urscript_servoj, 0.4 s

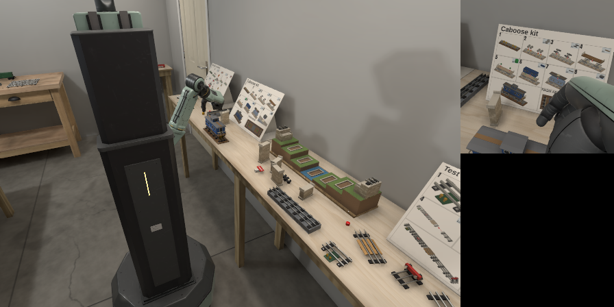R joints 84 11 139 20 -106 31, 246 -442 196, 51 -1 -86, -1 -100 1, 45, tips 19 12 149, 20 100 150, 8 52 89, -14 48 79. Torso joints 634. Base. Camera -1053 45 692, 79 -36 -50, -42 -91 -1
servoj([1.4632, 0.1914, 2.4305, 0.3523, -1.8448, 0.5334])
rq_move(156)
set_thumb([0.019, 0.012, 0.149])
set_index([0.020, 0.100, 0.150])
set_middle([0.008, 0.052, 0.089])
set_ring([-0.014, 0.048, 0.079])
set_torso([0.634])
set_base([0.000, 0.000, 0.0000])

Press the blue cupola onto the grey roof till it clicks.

servoj([1.4724, 0.1962, 2.4354, 0.3626, -1.8616, 0.5315])
rq_move(154)
set_index([0.020, 0.101, 0.150])
set_middle([0.008, 0.053, 0.090])
set_base([0.000, 0.000, -0.0004])
